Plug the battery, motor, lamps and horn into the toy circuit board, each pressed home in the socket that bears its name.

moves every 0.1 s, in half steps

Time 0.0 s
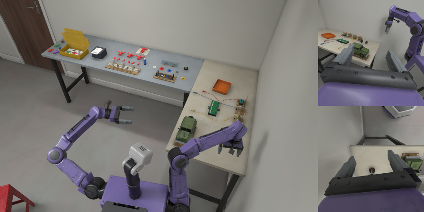C545 R600779432500600500402500518094e524745403 L459760489600507496496503400094e352784431

hold
R500498500 L500498500
R500490500e500490500 L500490500e500490500
R500478500e500478500 L500478500e500478500
R500466500e500464500 L500466500e500464500
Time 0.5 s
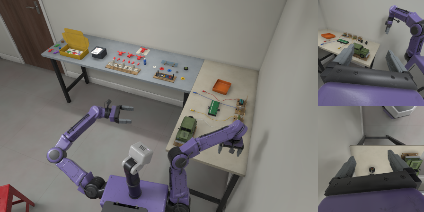C545 R600777432500600500402500518094e524744403 L459759489600507496496503400094e352783432

R500454500e500454500 L500454500e500454500
R500444500e502448499 L500444500e500446500
R500432500e505442496 L500432500e503440500
R502432499e505442496 L502432499e503440500
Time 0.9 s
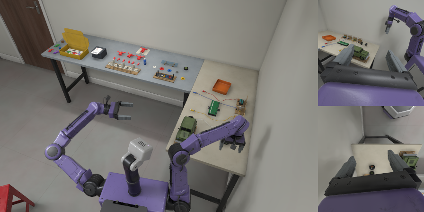C545 R600767433500600500402500518094e524736403 L459749489600507496495503400094e352774432

R500438497e503442497 L502436499e502442499
R500444500e500444500 L500444500e500444500
R500444500e500444500 L500444500e499444498
R500446500e498444501 L498448501e499446498
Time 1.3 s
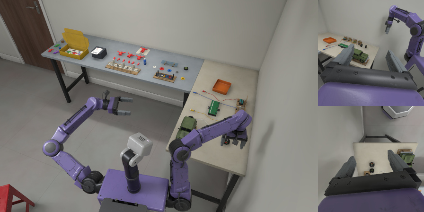C545 R600759432500600500402500518094e525727403 L459740489600507496495503400094e353765432

R500444500e500444500 L499446498e499446498
R500444500e500444500 L500444500e500444500
R500444500e500444500 L500444500e500444500
R500444500e500444500 L500442500e500444500
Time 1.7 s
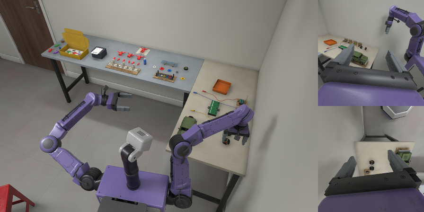C545 R600749432500600500402500518094e525717403 L459730489600507496495503400094e352756432

R500446500e498444501 L500446500e500446500
R500444500e500444500 L500444500e500444500
R500444500e500444500 L500444500e500444500
R500444500e500444500 L500444500e500444500
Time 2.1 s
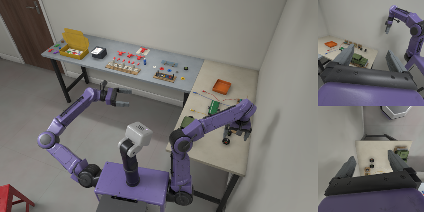C545 R600741432500600500402500518094e525708403 L459722489600507496495503400094e352747432

R500446500e500444500 L500444500e500444500
R500444500e500444500 L500444500e500444500
R500444500e500444500 L500444500e500444500
R500444500e498444501 L500446500e500446500
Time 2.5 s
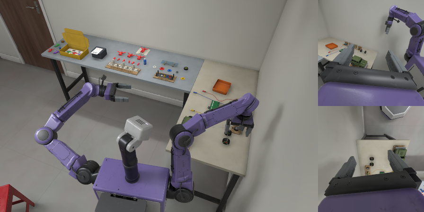C545 R600730432500600500402500518094e525699403 L459712489600507496495503400094e352737432

R500444500e500444500 L502444499e500444500
R500446500e500444500 L500446500e500446500
R500450500e498446501 L500448500e499446498
R500458497e495448504 L500458500e496450498
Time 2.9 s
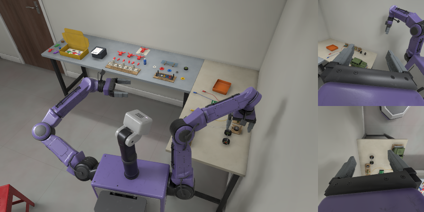C545 R600722432500600500402500518094e524690403 L459703489600507496496503400094e352729432

R500470497e494460505 L499470498e496462498
R499482498 L499482498
hold
hold
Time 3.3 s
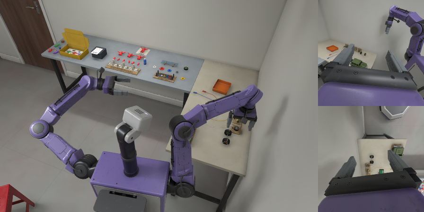C545 R600719432500600500402500518094e524685403 L459701489600507496496503400094e352724431

R501498502
hold
L502498499
hold
E505502
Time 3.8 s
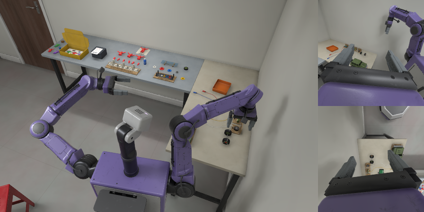C545 R600719432500600500402500518094e524685403 L459700489600507496496503400094e352724431

E524512
E555528
E591546
E622562
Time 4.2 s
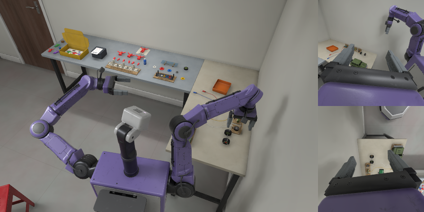C545 R600719432500600500402500518094e524685403 L459700489600507496496503400094e352724431

E640571
E643572
E629565
E601551
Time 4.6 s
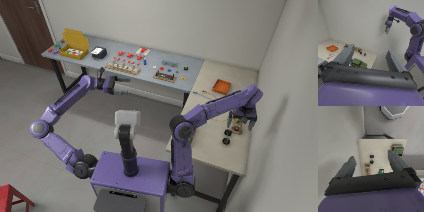C545 R600719432500600500402500518094e524685403 L459700489600507496496503400094e352724431

E564532
hold
hold
hold
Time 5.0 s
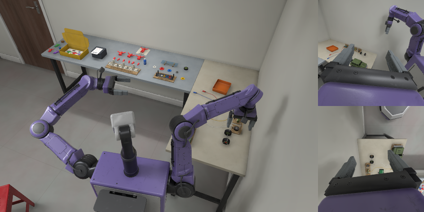C545 R600719432500600500402500518094e524685403 L459700489600507496496503400094e352724431

hold
L500500500
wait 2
B500500506
B500500517
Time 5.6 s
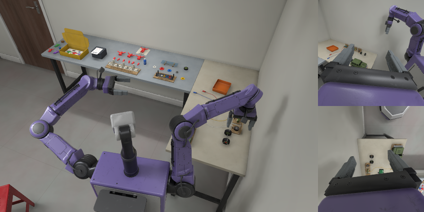C545 R600719433500600500402500518094e524685403 L459700489600507496496503400094e352724431

B500500532
R496498501 L496500501 B500500546
R495498503 L494500500 B500500557
B500500567
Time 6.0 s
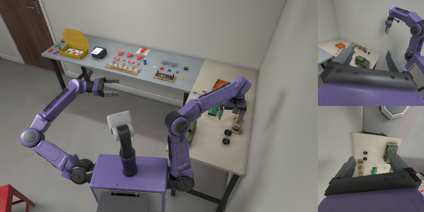C545 R590719450500600500400500505094e519685410 L442700487599507509509503400094e345724418

B500500574
L499498497 B500500580
R498500499 B500500583
B500500584
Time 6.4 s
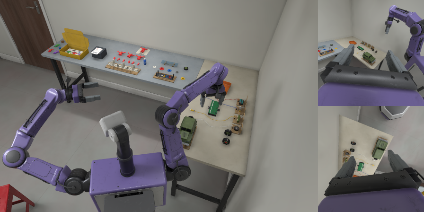C545 R568719475500600500401500483094e509685420 L416700479595507531531503405094e337724391

L498500499 B500500583
B500500579
B500500574
B500500566
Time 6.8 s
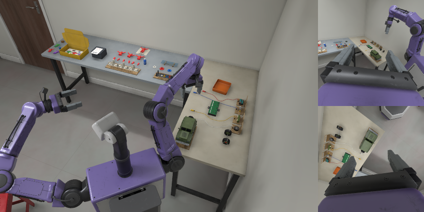C545 R545719493500600500407500464094e496685428 L396700467587507548548503412094e335724362

R503500500 B500500556
B500500544
L504500502 B500500532
R506500501 B500500519
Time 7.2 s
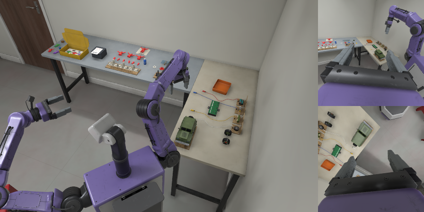C545 R528719502500600500412500452094e488685431 L383700457580507560560503420094e337724345

B501500506
L504500502 B505500497
R503500500 B510500492
L501500504 B517500489
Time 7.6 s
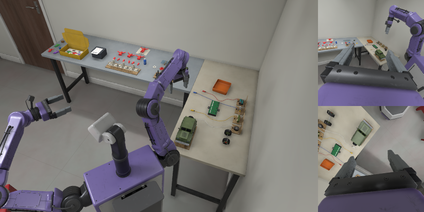C545 R528719504500600500412500452094e487685433 L383700458580507560560503420094e336724345

B523500485
B530499481
B535499477
R501502502 B541499474
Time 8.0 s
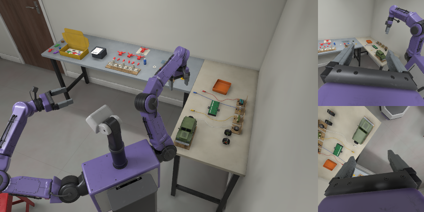C545 R529719511500600500410500457094e485685441 L382700474583507555555503417094e330724362

B546499472
L500500503 B552498467
R500500503 B556498464
B561498462
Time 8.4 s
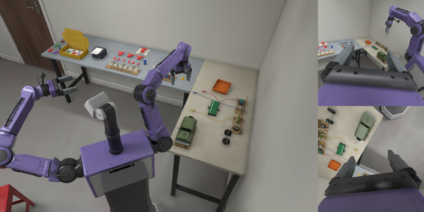C545 R533719523500600500406500466094e483685457 L383700500588507547547503412094e322724392

R503502503 B565498461
B569497457
L502502504 B571497455
B574497454
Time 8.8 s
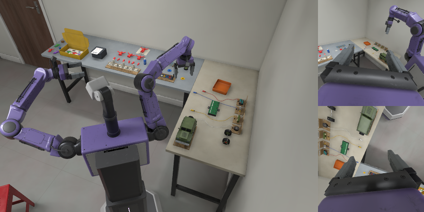C545 R538719536500600500403500476094e482685479 L387700529592507538538503407094e314724432

B577497453
B579496450
L502500501 B580496449
B581496450
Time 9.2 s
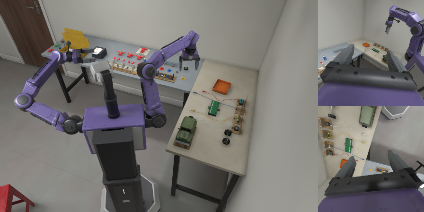C545 R547719553500600500401500489094e483685503 L396700567597507525525503403094e311723481

B581496451
B581496449
B581496450
B580496451
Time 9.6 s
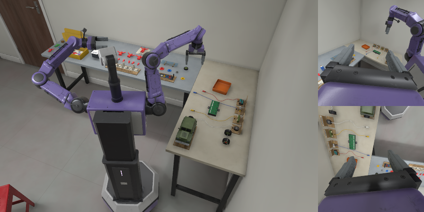C545 R561719571500600500400500505094e489685529 L414700608599507509509503400094e315723530

B578496452
B576496453
B573497455
B570497457
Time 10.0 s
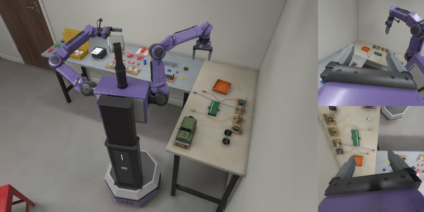C545 R572719583500600500401500516094e497685552 L431700637600507498498503400094e325723577

B567497459
B563497460
B559497464
B554498468
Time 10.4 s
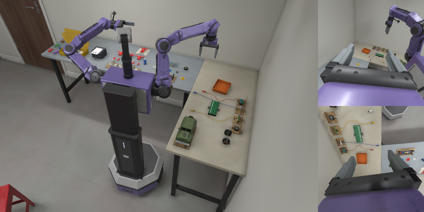C545 R585719592500600500404500527094e506685570 L450701662599507486486503401094e338723614

L499498496 B550498471
B544498474
R498498498 B539499476
B532499482
